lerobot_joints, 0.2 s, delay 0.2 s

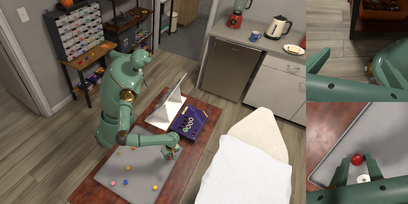R joints 99 89 -74 98 -126 110 -146, 491 -535 747, 0 0 -100, -87 -50 0, 36. L joints -63 28 31 129 109 -39 -78, 209 352 558, 49 -42 -77, -65 -76 0, 110. Torso joints 81. Base. Camera 403 -1207 1930, -4 71 -71, 100 8 3
{"right_j1.pos": 99.0, "right_j2.pos": 88.9, "right_j3.pos": -74.1, "right_j4.pos": 98.5, "right_j5.pos": -126.1, "right_j6.pos": 110.3, "right_j7.pos": -146.2, "right_grip.pos": 33, "left_j1.pos": -62.9, "left_j2.pos": 28.1, "left_j3.pos": 31.1, "left_j4.pos": 128.7, "left_j5.pos": 109.2, "left_j6.pos": -38.7, "left_j7.pos": -78.5, "left_grip.pos": 100, "t1.pos": 80.9, "forward.pos": 0.0, "left.pos": 0.0, "turn_left.pos": 0.0}

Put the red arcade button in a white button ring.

{"right_j1.pos": 99.0, "right_j2.pos": 88.9, "right_j3.pos": -74.0, "right_j4.pos": 98.5, "right_j5.pos": -126.2, "right_j6.pos": 110.6, "right_j7.pos": -146.3, "right_grip.pos": 0, "left_j1.pos": -62.9, "left_j2.pos": 28.1, "left_j3.pos": 31.1, "left_j4.pos": 128.7, "left_j5.pos": 109.2, "left_j6.pos": -38.7, "left_j7.pos": -78.5, "left_grip.pos": 100, "t1.pos": 80.9, "forward.pos": 0.0, "left.pos": 0.1, "turn_left.pos": 0.0}
